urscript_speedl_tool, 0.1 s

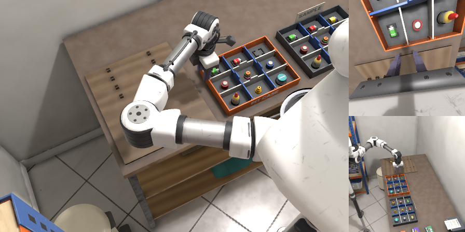R 44 1008 741, 0 100 0, 44 0 -90, 34. Base. Camera 1085, -5 87 50, 100 5 0

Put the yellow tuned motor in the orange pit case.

speedl(in_tool([-0.235, 0.044, -0.001, 0.00, -0.03, 0.05]), a=5)
rq_move(177)
set_base([0.000, 0.000, 0.00])
